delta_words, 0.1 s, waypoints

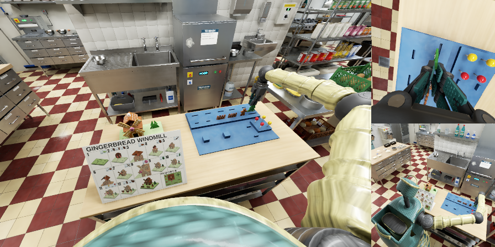R 503 594 810, 0 100 0, 20 0 -98, 6. Base. Head -8 45. Camera 1565, 0 71 71, 100 0 0

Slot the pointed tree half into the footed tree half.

R left 69 up 14 away 10 cw 8 close 6 B500500500 E500500
